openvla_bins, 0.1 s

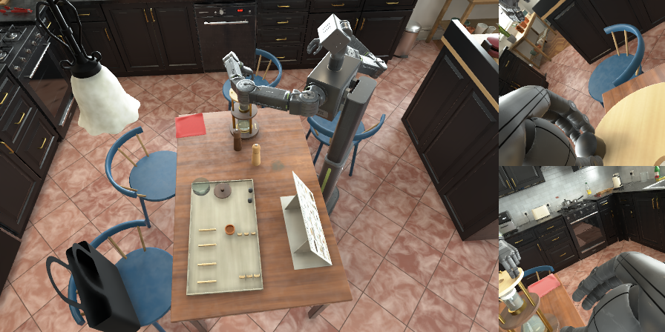R 381 -696 1810, -53 85 2, -79 -50 36, 27, tips 13 20 105, 18 59 106, 3 59 106, -11 60 102, -23 61 92. L -9 -505 1792, 1 58 81, -89 37 -26, 18, tips 14 -24 104, 21 -55 105, 5 -53 105, -8 -36 47, -18 -35 43. Base. Camera 1516, 0 -58 -81

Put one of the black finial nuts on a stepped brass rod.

128 128 128 128 128 128 86 128 128 128 128 128 128 128 128 128 128 128 128 128 128 128 129 128 128 128 120 117 9 128 130 129 128 127 129 128 128 128 128 128 128 128 128 128 128 128 128
